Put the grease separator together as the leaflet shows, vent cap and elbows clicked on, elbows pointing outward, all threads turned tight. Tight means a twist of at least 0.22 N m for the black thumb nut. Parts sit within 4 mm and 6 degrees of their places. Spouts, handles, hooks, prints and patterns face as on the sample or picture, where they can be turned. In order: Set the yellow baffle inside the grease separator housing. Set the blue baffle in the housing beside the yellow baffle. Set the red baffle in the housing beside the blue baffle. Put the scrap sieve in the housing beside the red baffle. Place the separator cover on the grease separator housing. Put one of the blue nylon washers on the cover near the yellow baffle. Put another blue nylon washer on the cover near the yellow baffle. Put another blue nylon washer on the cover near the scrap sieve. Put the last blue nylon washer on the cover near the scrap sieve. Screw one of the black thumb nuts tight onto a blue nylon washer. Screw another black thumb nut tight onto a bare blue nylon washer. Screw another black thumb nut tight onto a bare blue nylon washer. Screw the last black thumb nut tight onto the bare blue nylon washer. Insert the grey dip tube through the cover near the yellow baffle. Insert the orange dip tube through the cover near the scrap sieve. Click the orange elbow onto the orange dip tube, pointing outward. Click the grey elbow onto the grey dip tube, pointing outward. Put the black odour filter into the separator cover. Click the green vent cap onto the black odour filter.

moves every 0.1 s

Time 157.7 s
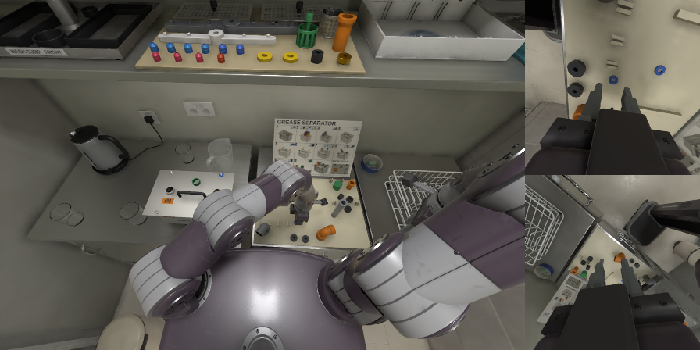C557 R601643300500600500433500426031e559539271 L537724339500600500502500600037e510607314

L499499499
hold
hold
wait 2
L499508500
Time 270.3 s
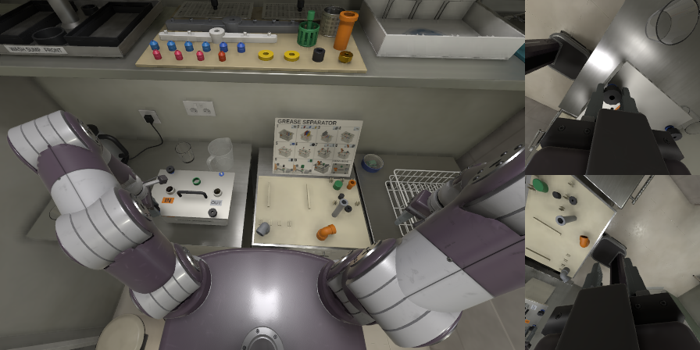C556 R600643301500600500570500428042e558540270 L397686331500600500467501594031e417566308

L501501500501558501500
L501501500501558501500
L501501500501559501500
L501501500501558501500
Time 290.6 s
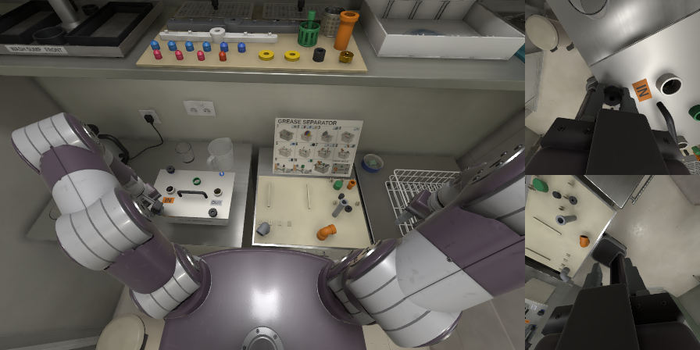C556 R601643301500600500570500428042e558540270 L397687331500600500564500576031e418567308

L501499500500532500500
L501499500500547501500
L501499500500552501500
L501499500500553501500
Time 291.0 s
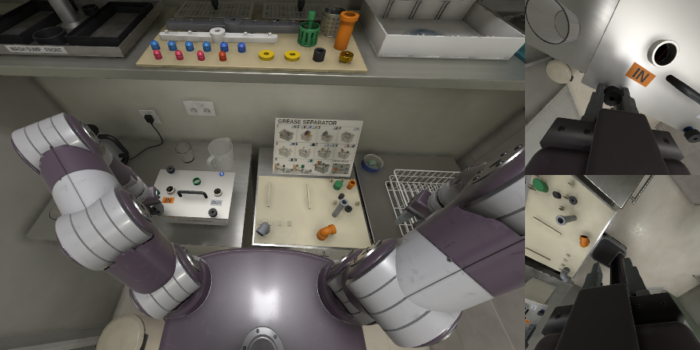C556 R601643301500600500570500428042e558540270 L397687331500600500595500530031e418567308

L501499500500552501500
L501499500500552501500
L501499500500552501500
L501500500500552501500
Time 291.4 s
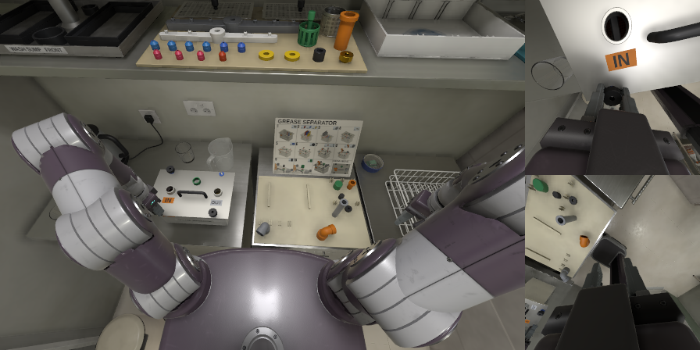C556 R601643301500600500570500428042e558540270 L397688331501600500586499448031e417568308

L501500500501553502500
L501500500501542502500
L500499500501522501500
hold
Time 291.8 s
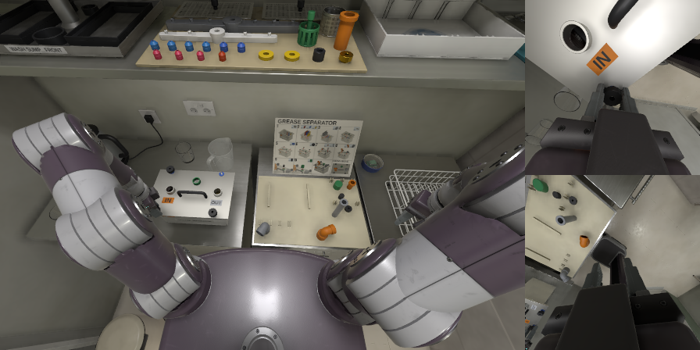C556 R600643301500600500570500428042e558540270 L397688331500600500554500416031e417568308

hold
hold
L500499500500502501511
hold
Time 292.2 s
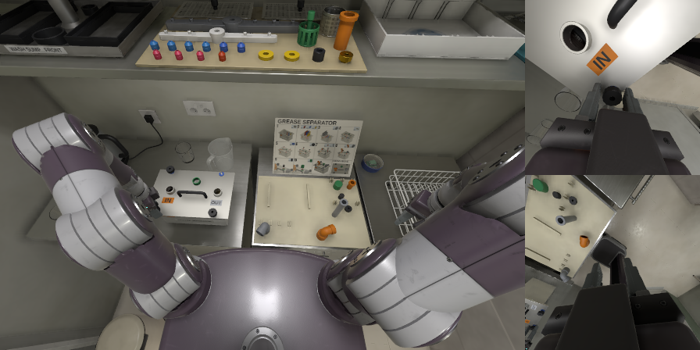C556 R600643301500600500570500428042e558540270 L397687331500600500554500416042e418568308

L501500500
hold
hold
hold
L500489499500500500506
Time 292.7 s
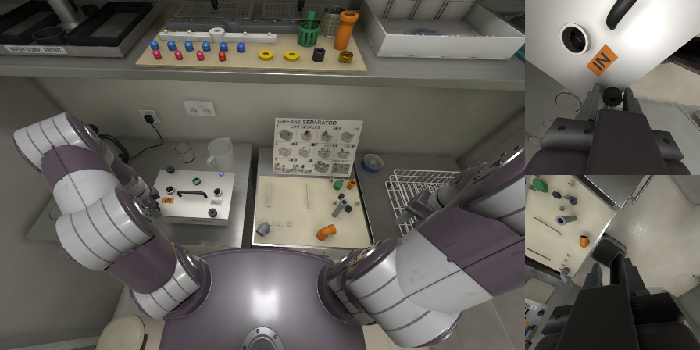C556 R600643301500600500570500428042e558540270 L397688331499600500553500415042e418568308

L501479499
L507471498
L515469498500498499500
L529475497500496499500
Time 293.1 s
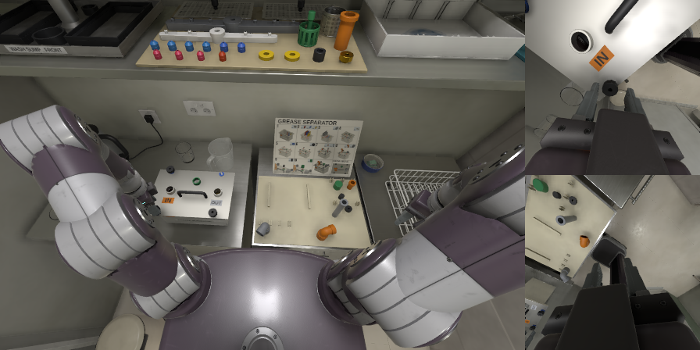C556 R601643301500600500570500428042e558540270 L400677331499600500554500416048e423560303

L542485496500495500500
L548496495500494500500
L550504494500493499500
L548508495500493499500
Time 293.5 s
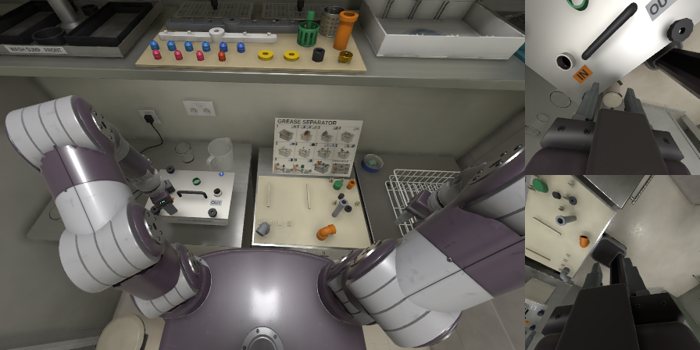C556 R600643301500600500570500428042e558540270 L415674330499600500560501420048e434555302

L545510495500494499500
L538509496500495499500
L529507497500496499500
L516504498
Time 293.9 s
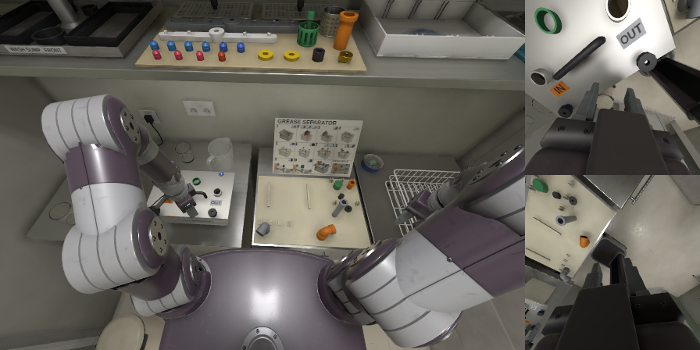C556 R600643301500600500570500428042e558540270 L434678328499600500567501425048e442555304

hold
hold
hold
hold
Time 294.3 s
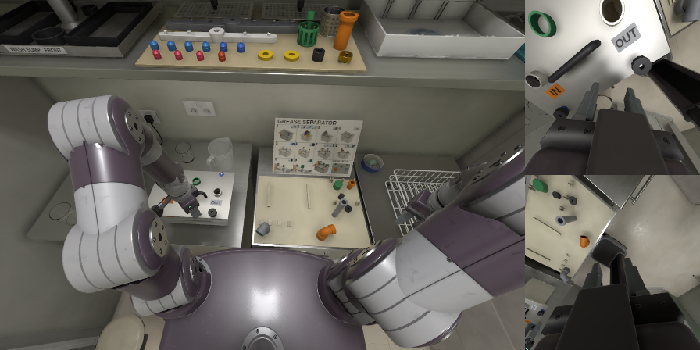C556 R600643301500600500570500428042e558540270 L435678328499600500567500426048e442556304

B500499500
B500493500
B500482499
B501469498
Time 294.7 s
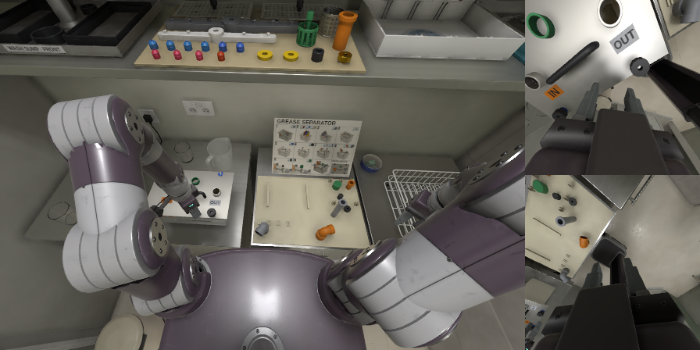C556 R601642301501600500570500428042e560540270 L436679328500600500567500426048e445556304

B501457498
B501447498
B501440497
B501436497
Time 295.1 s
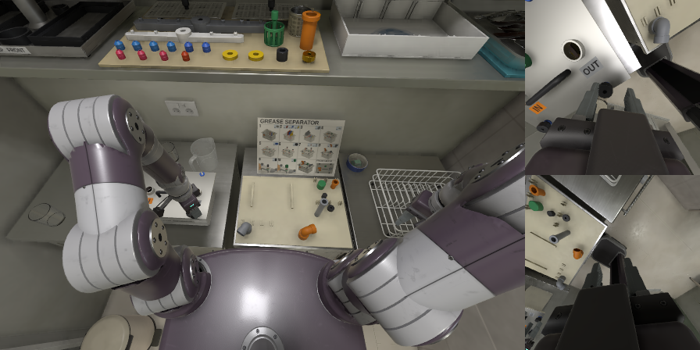C556 R601643300500600500570500428042e563541270 L436678328500600500567500426048e447556304

B501436497
L498500499 B501439497
B500445497
B500453498
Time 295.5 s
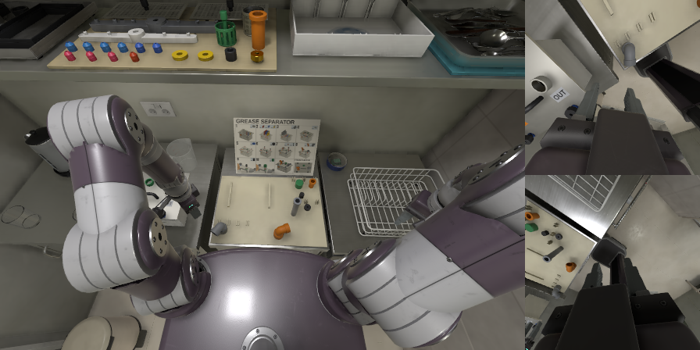C556 R600643301500600500570500428042e559540270 L435678328499600500567501426048e444556304

B501463498
B501476499
B500489500
hold
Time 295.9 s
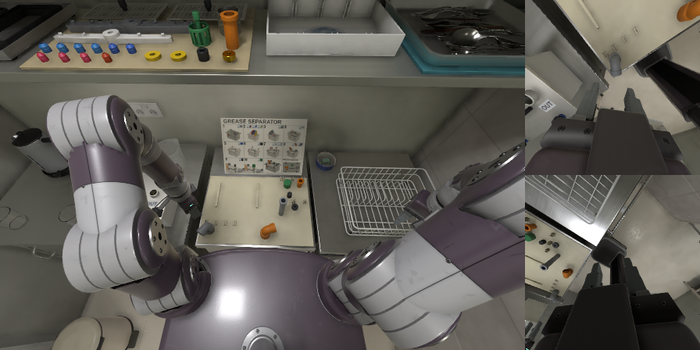C556 R599643301500600500570500428042e555540270 L433678328499600500567501426048e439556304

hold
hold
hold
hold
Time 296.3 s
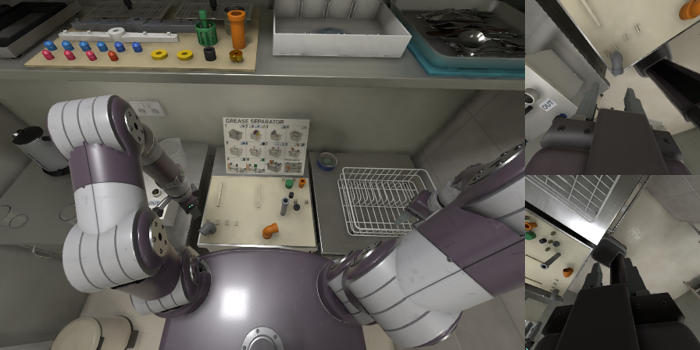C556 R601642301500600500570500428042e559540270 L436679328500600500567500426048e444556305

hold
hold
hold
hold
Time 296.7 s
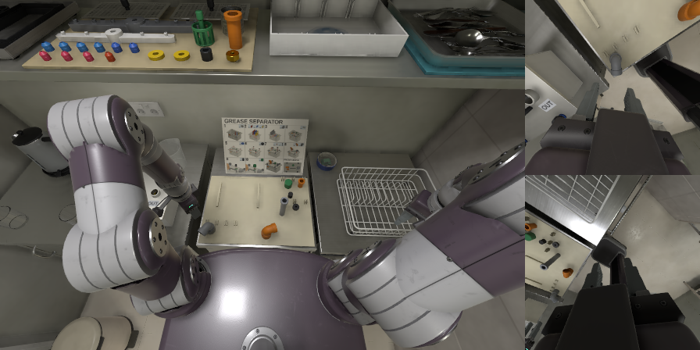C556 R600643301500600500570500428042e558540270 L435678328499600500567500426048e442556304

hold
L514497503500498500500
L530494507500496500500
L543492511500494500500
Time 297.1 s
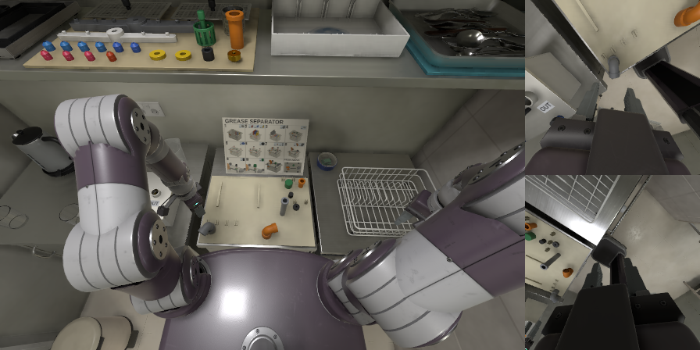C556 R601643301500600500570500428042e558540270 L441677330499600500569501427048e447555305

L551492513500492499500
L556492514500492499500
L556493514500492499500
L556495515500491498500
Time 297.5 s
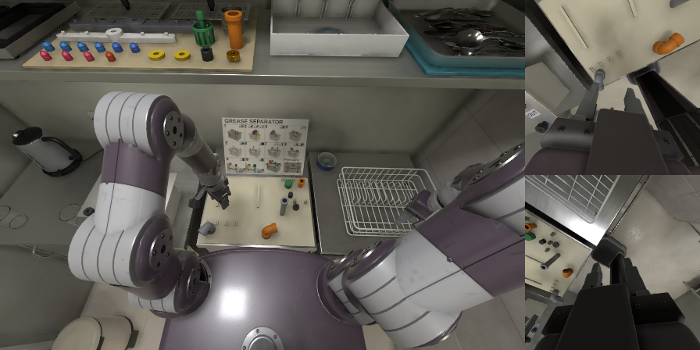C556 R600643301500600500570500428042e558540270 L462674336498600500577501436048e459554305

L557497515500491498500
L557498514500492498500
L557500514500492499500
L556503514500491499500
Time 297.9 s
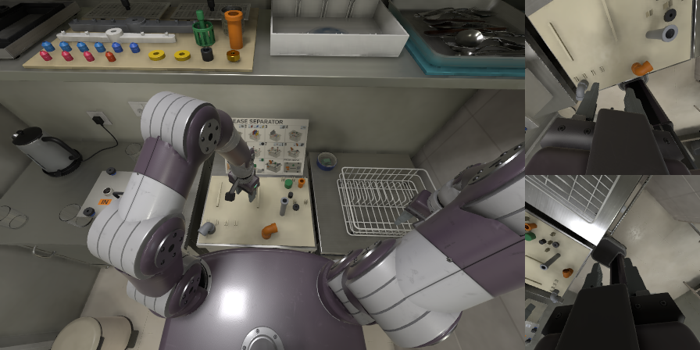C556 R600643301500600500570500428042e558540270 L485674343498600500584501445048e472558308

L556506515500491498500
L555509515500492498500
L554513514500492498500
L552518513500492499500
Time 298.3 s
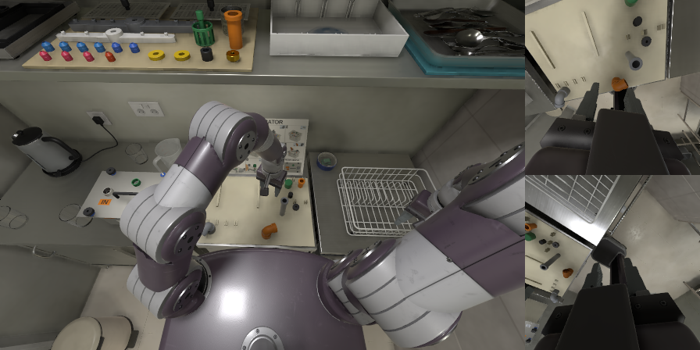C556 R600643301500600500570500428042e557540270 L508678349499600500590501456048e485566312

L551524513500492499500
L546530512500493499500
L542536511501494498500
L535543509501495498500
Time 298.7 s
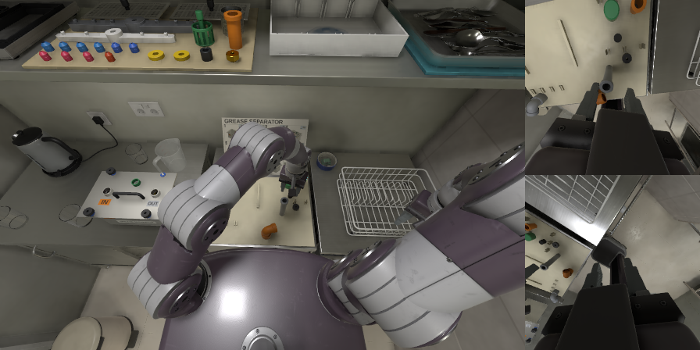C557 R600643300500600500570500428042e557540270 L528690355499600499594501465048e497583317

L528548507501496498500
L520553504500497499500
L514552503501497499500
L507546501
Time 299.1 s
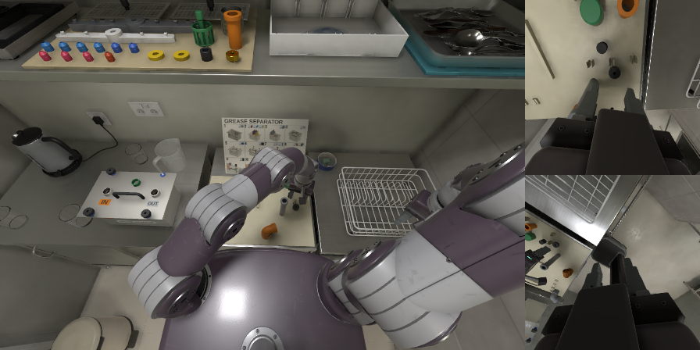C557 R600643300500600500570500428042e557540270 L537711358499600499595501470048e504605321

L503534500
L500518499
L499506499
hold
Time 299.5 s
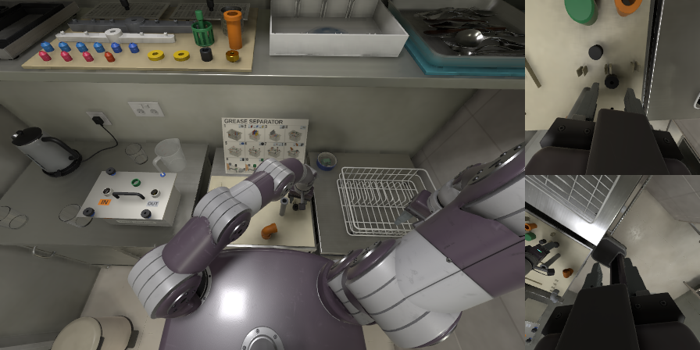C557 R600643300500600500570500428042e557540270 L538720358500600500596500471048e505614321

hold
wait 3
L498499499
hold
hold
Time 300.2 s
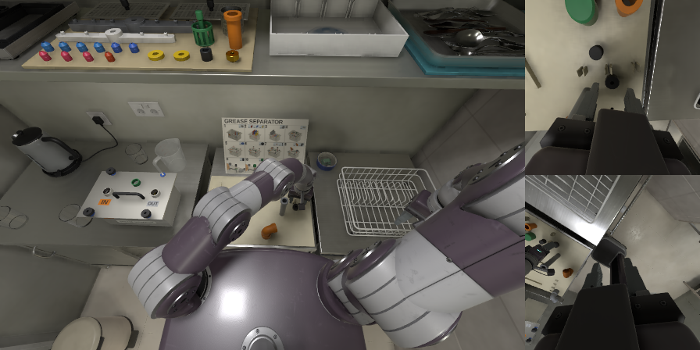C557 R600643300500600500570500428042e557540270 L538721358500600500596500471048e505613321

hold
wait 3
L498509498
L498519496
L498523497
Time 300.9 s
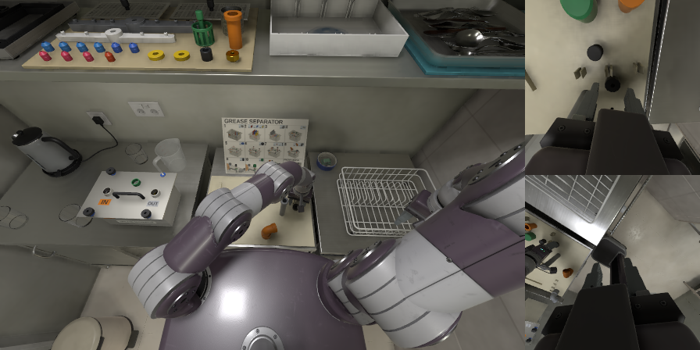C557 R600643300500600500570500428042e557540270 L538726357500600500596500471048e505617321

L499522498
L499520499500500499500
L499517499
L499509499
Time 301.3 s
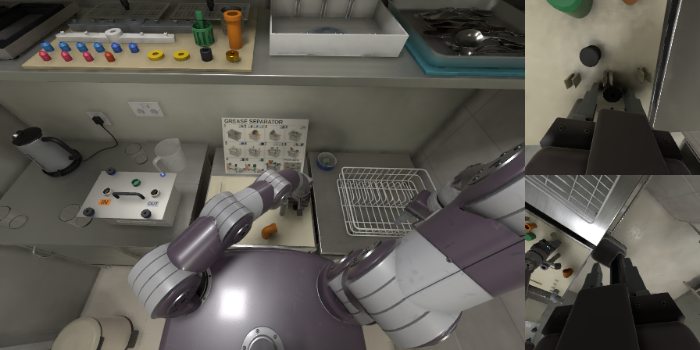C557 R600643300500600500570500428042e557540270 L537734357500600500596500471048e505626321

L499502499500500500500
hold
hold
hold
L499499500500500500460
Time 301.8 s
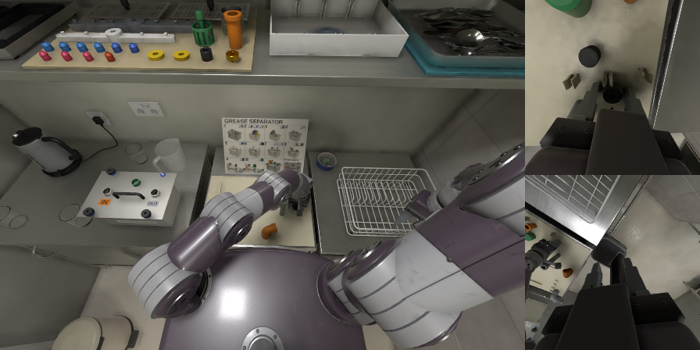C557 R600643300500600500570500428042e557540270 L537734357500600499596500471048e505627321

L499499500500500500460
L499499499500500500460
L499500498500500500490
L499499499500500500490
L499499499500500500490
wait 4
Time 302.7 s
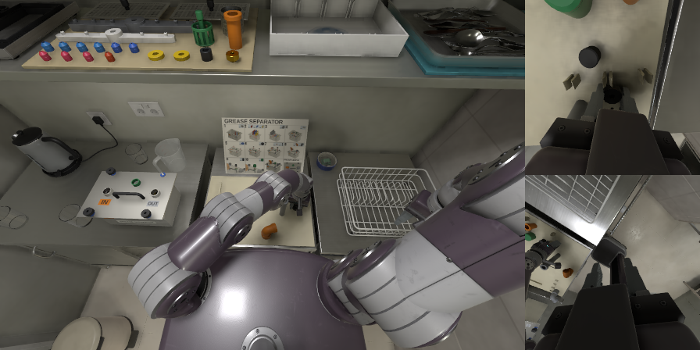C557 R600643300500600500570500428042e557540270 L538734357500600499596500471031e505627321

L499485499
L499469499
L499454499
L498446499500500500500
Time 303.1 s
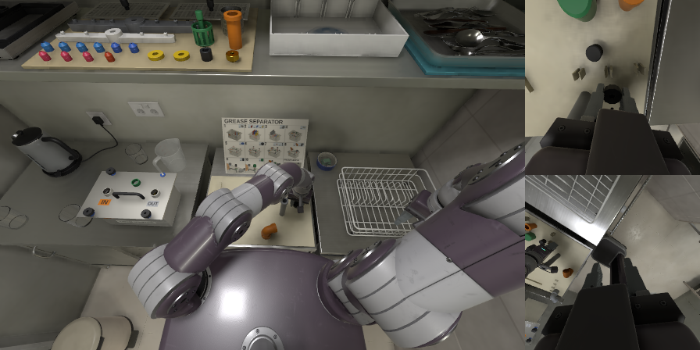C557 R600643300500600500570500428042e557540270 L537724357500600500596500471031e505616321

L498442499500499500500
L495441500499498500500
L486444501499494501500
L476448502499490501500
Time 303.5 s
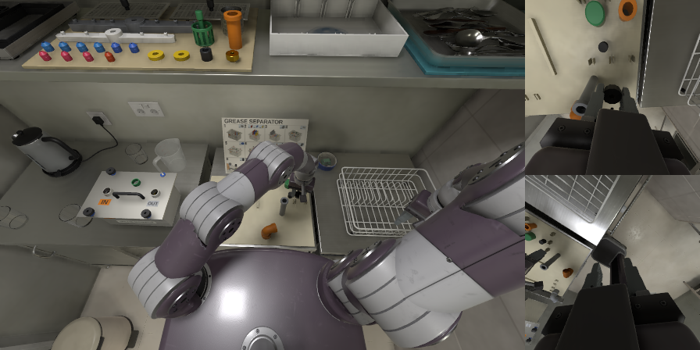C556 R600643300500600500570500428042e557540270 L535700358501600500597499474031e502594320

L465457503499485501500
L459464505500482500500
L456473505500480501500
L456479505499480501500
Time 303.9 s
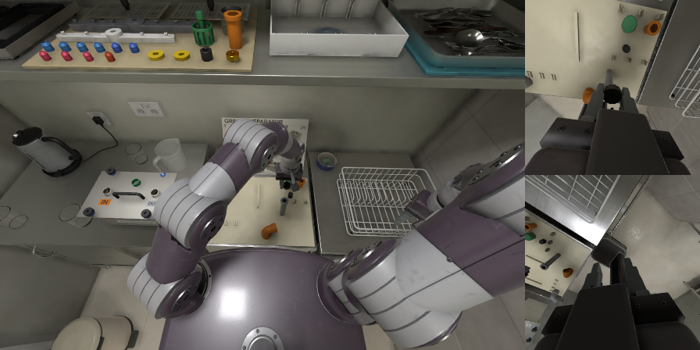C556 R600643301500600500570500428042e557540270 L520685360501600500600499498031e492578319

L455485505499480501500
L456488505500480501500
L456490505500480501500
L456491505500480501500
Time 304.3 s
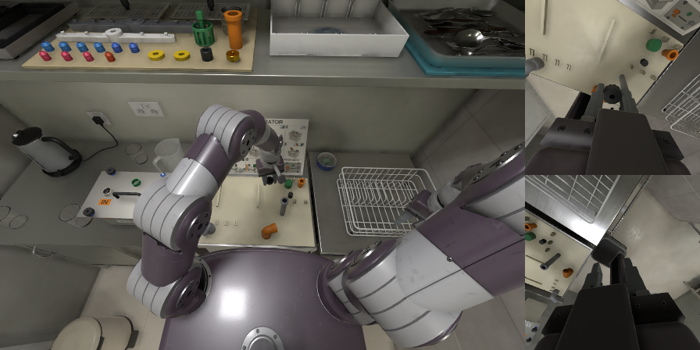C557 R600643300500600500570500428042e557540270 L502680362501600500596500527031e481571320

L455491505500480500500
L455492505500480500500
L455492505500480501500
L455491505500480501500
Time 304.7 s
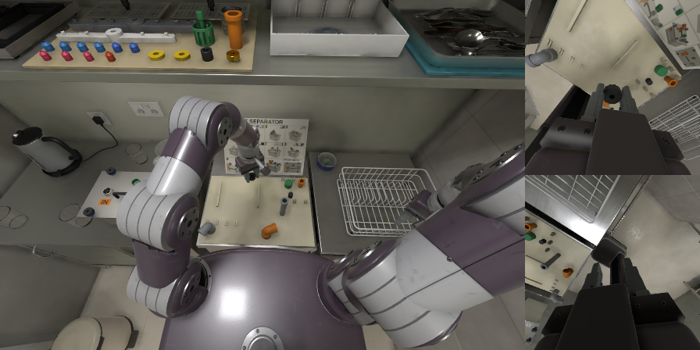C557 R600643300500600500570500428042e558540270 L485677364501600500585499553031e471567320

L456492504500480501500
L456492505500480501500
L456492505500480501500
L456491505500480500500
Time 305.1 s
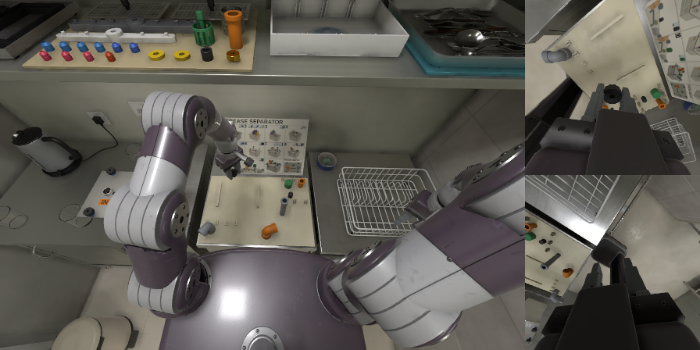C557 R600643300500600500570500428042e558540270 L467674366500600500566500575031e461564320

L456491505500480500500
L456491505500480501500
L456492505500480501500
L457492505500480501500
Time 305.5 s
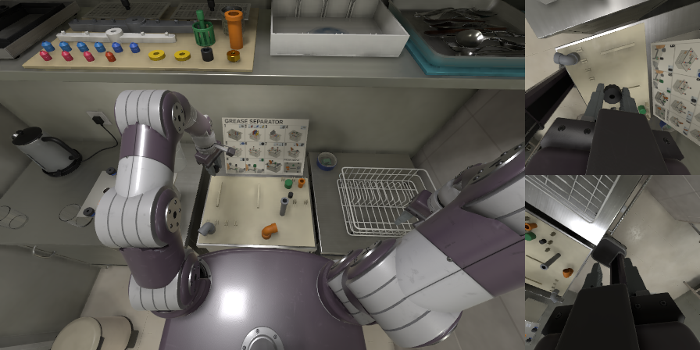C557 R600643300500600500570500428042e558540270 L449671368501600500542500591031e451563320

L456492505500480500500
L456491505500480500500
L456491505500480501500
L457492505500481501500
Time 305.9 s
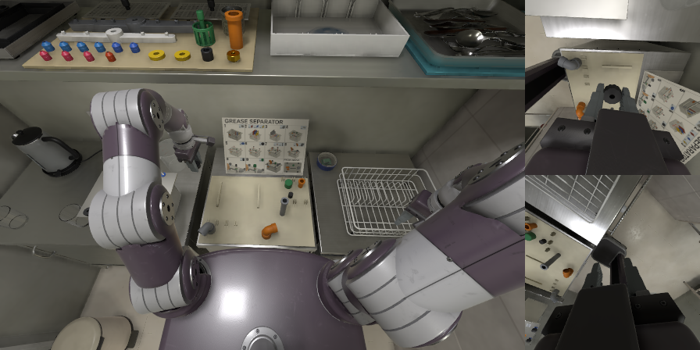C557 R600643300500600500570500428042e558540270 L433668370501600500518500598031e442564320

L458492505500481501500
L458492505500480501500
L457492505500480501500
L457492505500481500500
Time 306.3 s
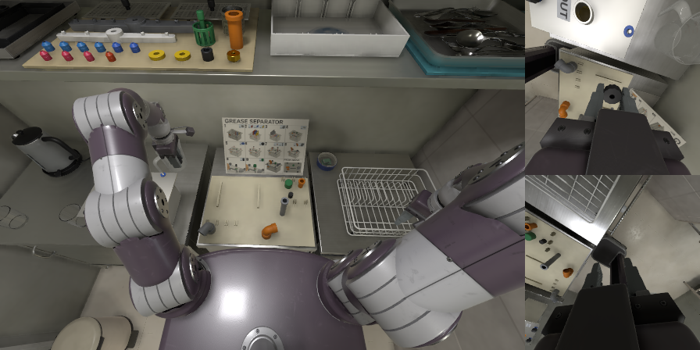C557 R600643300500600500570500428042e558540270 L413665373500600499485501599031e433566321

L457493505500481500500
L458497505500481501500
L462507504500482501500
L469517503501485501500
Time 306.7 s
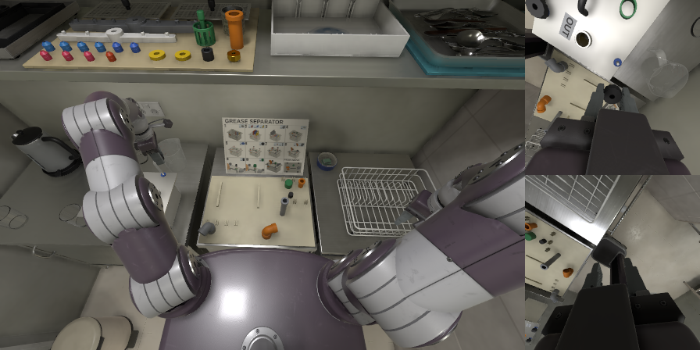C557 R600643300500600500570500428042e558540270 L396664375501600499459501591031e424572323

L482525501501491501500
L493526501
L499517500
L501506499
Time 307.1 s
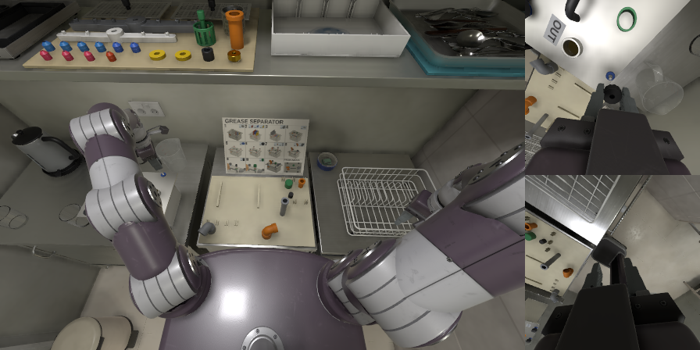C557 R601643300500600500570500428042e558540270 L391674375500600499452501588031e420579325

hold
hold
hold
hold
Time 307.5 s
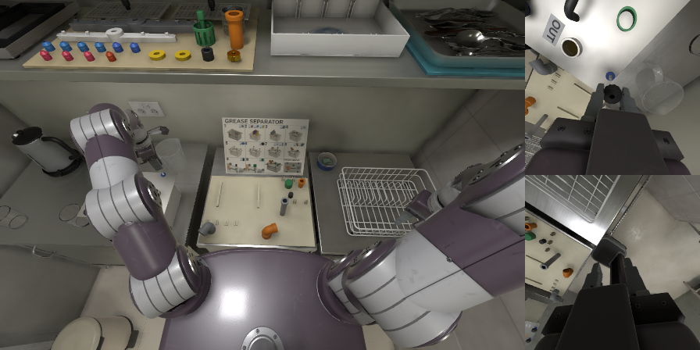C557 R600643300500600500570500428042e558540270 L391674376500600500452500588031e420579325

L502499499
hold
hold
L501499498
hold
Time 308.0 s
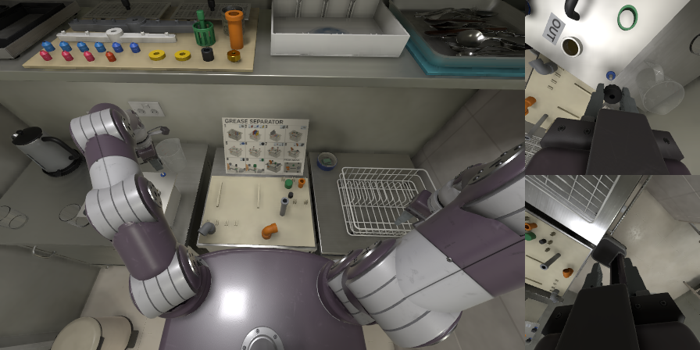C557 R600643300500600500570500428042e558540270 L391674375500600500452500588031e420579325

hold
hold
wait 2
L499508495
L497517492
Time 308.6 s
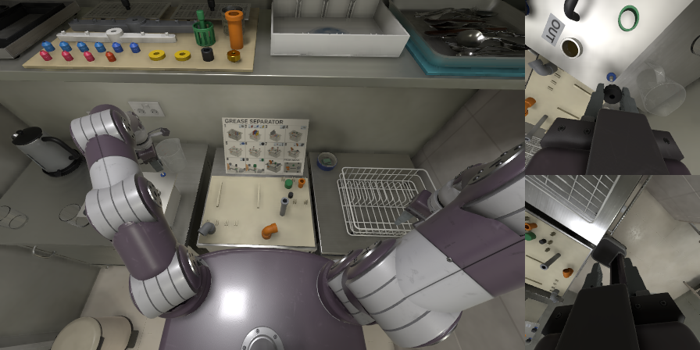C557 R600643300500600500570500428042e558540270 L391677374500600500452500588031e420579325

L498519494
L499516498
L501512499
L501508499
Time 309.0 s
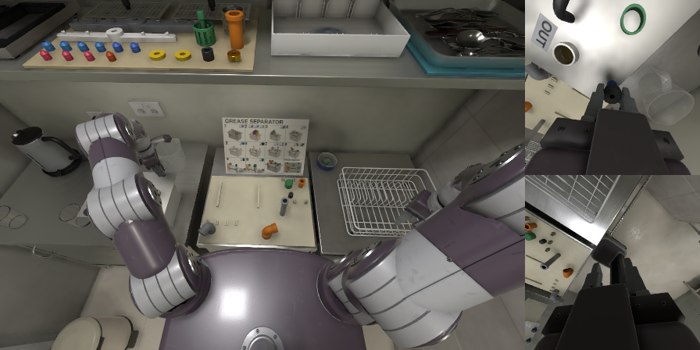C557 R601643300500600500570500428042e558540270 L390683374500600500452500588031e419583326

L501504498
hold
hold
hold
L500501499
